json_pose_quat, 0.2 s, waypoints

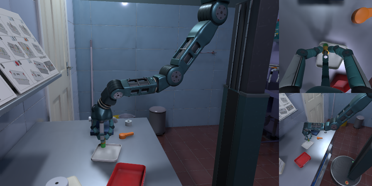R 579 138 51, 0 0 -100, -91 41 0, 17, tips 0 -16 152, 14 8 153, -15 9 153. Base. Camera 438 945 458, -3 -97 -24, -100 2 1
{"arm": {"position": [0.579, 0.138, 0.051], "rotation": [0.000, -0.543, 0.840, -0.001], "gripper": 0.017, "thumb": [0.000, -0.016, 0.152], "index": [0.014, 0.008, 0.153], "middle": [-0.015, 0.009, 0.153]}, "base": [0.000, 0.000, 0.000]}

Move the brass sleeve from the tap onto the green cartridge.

{"arm": {"gripper": 0.019, "thumb": [0.000, -0.017, 0.152], "index": [0.015, 0.009, 0.153], "middle": [-0.016, 0.010, 0.153]}}
